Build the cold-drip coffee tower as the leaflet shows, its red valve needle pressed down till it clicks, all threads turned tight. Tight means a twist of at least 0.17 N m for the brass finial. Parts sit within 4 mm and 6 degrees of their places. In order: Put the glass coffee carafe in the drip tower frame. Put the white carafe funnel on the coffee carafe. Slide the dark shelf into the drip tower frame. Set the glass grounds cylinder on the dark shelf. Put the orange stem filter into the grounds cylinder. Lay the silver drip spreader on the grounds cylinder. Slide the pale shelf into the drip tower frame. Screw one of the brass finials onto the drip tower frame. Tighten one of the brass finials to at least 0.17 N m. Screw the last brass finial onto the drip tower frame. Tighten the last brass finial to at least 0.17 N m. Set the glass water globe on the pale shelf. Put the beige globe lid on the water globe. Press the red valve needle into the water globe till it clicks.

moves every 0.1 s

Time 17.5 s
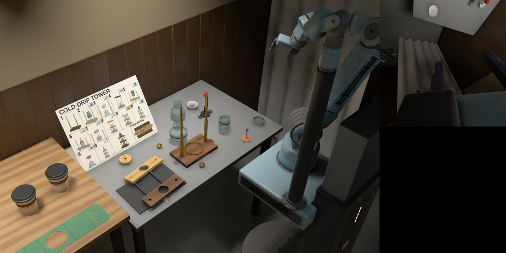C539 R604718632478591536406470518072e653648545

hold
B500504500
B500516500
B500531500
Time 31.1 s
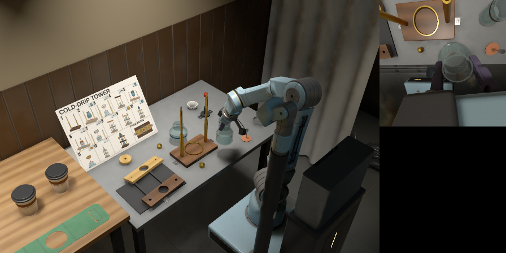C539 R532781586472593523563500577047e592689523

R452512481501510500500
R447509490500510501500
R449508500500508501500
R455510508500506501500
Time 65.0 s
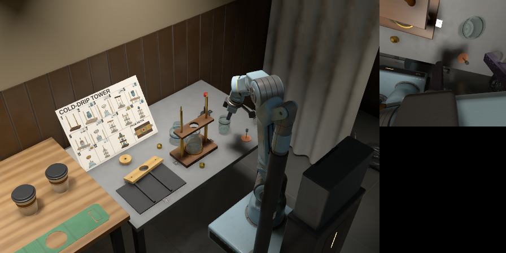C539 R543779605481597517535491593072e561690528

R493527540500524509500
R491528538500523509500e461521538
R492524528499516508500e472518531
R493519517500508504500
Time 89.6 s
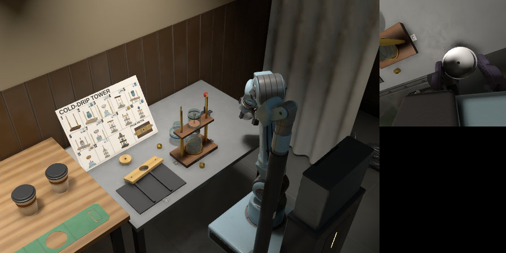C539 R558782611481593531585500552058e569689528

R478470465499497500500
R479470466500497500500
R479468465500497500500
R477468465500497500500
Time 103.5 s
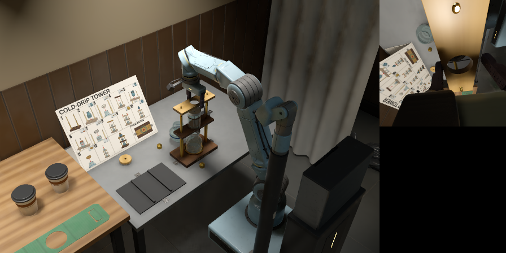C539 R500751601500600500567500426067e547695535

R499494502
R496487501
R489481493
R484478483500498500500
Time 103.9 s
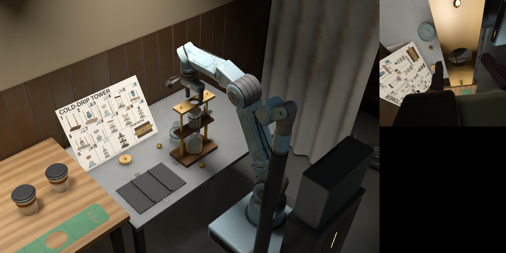C539 R499748601500600500567500426067e546695535

R493482472500492500500
R508490466500484500500
R525498465500478500500
R535505467500476500500
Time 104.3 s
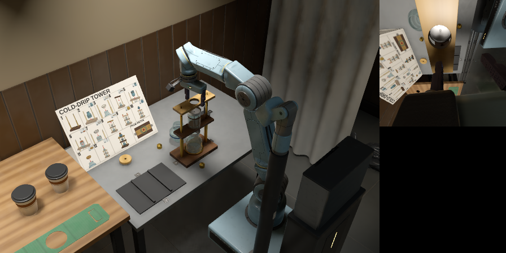C539 R500742587500600500581500442067e555691527

R541507466500474500500
R540509467500473500500
R535516470500471500500
R531525472500468500500
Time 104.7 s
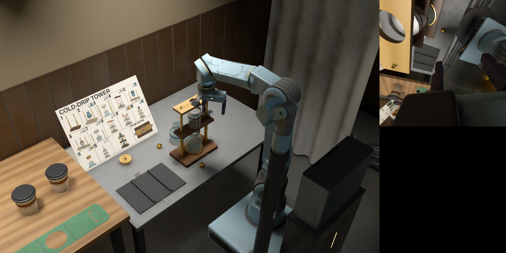C539 R515746574499600500597501475067e577688517

R516537482500468499500
R502547491500469499500
R493552497500471499500
R490552500500473500500
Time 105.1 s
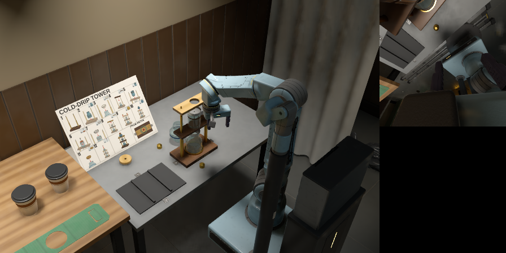C539 R520766567500600500596500528067e578688517

R489551501500474500500
R489551501500475500500
R488550501500475500500
R488551501500474500500e456508514
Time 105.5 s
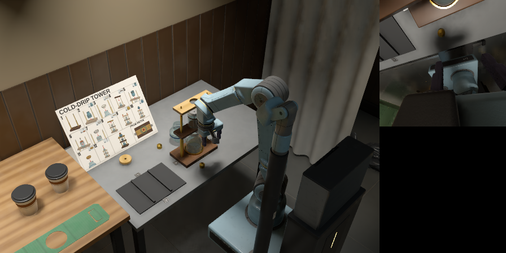C539 R516786567500600500581500558067e563689523

R489551501501475500500
R490547501501477500500
R493535501500486500500
R496522501500494501500
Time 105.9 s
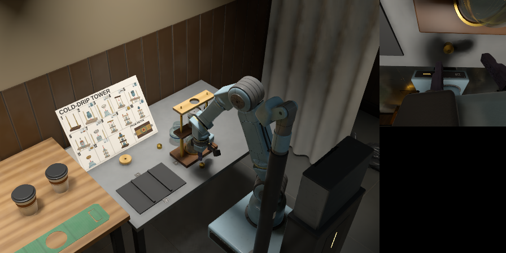C539 R512807567500600500555500583067e546694529

R499511501
R500503501501500500500
hold
hold
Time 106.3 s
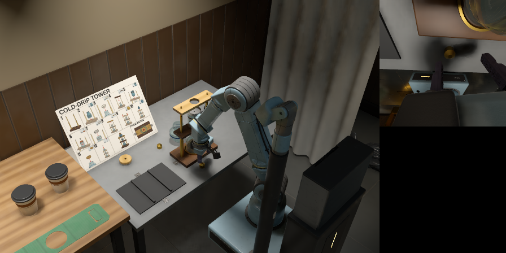C539 R511811568500600501552500585067e544695531

hold
R500506500500500500471
R500513500
R500518500
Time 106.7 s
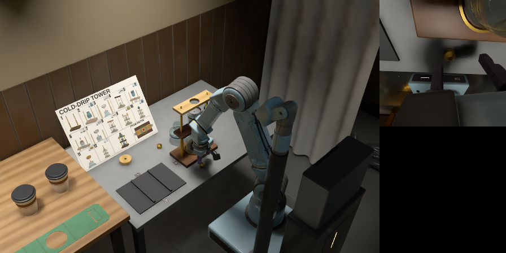C539 R511813568500600501553500585058e542696532

R500520500
R501517501
R502511502
R502505502
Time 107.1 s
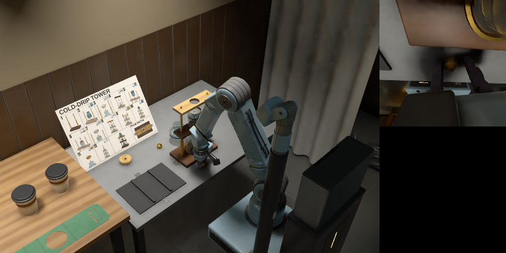C539 R511820568500600501552500585038e537699536

hold
hold
R500500500500500500462
hold
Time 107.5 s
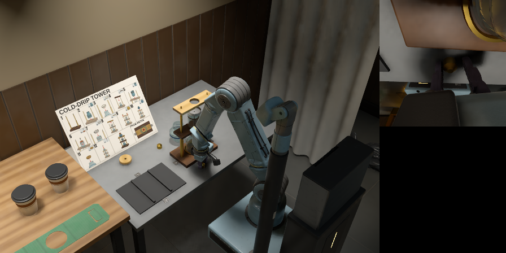C539 R512821568500600501553500585031e537699537

hold
hold
hold
hold
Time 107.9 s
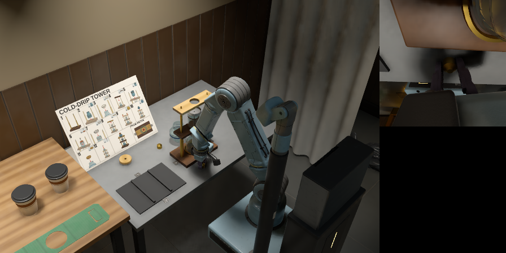C539 R512821568500600501553500585024e537699537

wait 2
R499499500
R499496500e500496499
R500491500e500491500
R500486500e500486500
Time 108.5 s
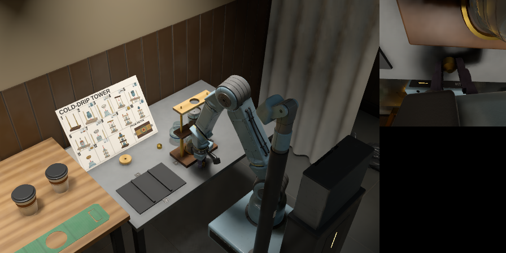C539 R512818568500600501553500585024e537697536

R500482500e500482500
R500479500e501479499
R500475500e503477497
R500474500e503477497
